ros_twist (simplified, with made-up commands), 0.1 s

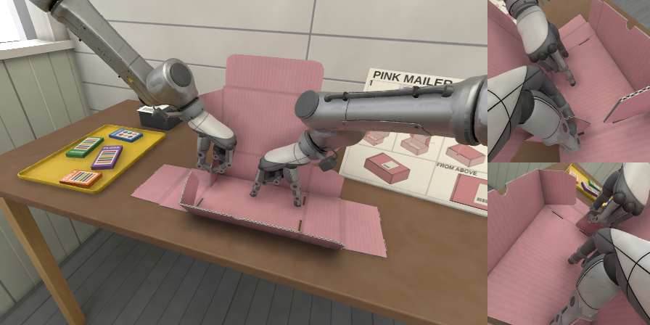R 609 -123 16, 1 1 -100, 1 100 1, 64, tips 9 -6 134, 18 100 137, 7 48 68, -11 46 61. L 603 25 48, -1 7 -100, -27 96 7, 0, tips 17 -35 121, 21 -48 121, 7 -48 68, -11 -47 60. Base. Camera 122 -234 411, 79 31 -52, 38 -92 3

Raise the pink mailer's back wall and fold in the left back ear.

right_twist: {linear: {x: 0.000, y: -0.004, z: -0.001}, angular: {x: 0.00, y: 0.00, z: 0.00}}
right_gripper: {position: 0.050}
right_thumb: {thumb_x: 0.000, thumb_y: 0.000, thumb_z: 0.000}
right_index: {index_x: 0.000, index_y: 0.000, index_z: 0.000}
right_middle: {middle_x: 0.000, middle_y: 0.000, middle_z: 0.000}
right_ring: {ring_x: 0.000, ring_y: 0.000, ring_z: 0.000}
left_twist: {linear: {x: 0.001, y: -0.011, z: -0.024}, angular: {x: 0.36, y: 0.08, z: -0.29}}
left_gripper: {position: 0.000}
left_thumb: {thumb_x: 0.000, thumb_y: 0.000, thumb_z: 0.000}
left_index: {index_x: 0.000, index_y: 0.000, index_z: 0.000}
left_middle: {middle_x: 0.000, middle_y: 0.000, middle_z: 0.000}
left_ring: {ring_x: 0.000, ring_y: 0.000, ring_z: 0.000}
cmd_vel: {linear: {x: 0.000, y: 0.000}, angular: {z: 0.00}}
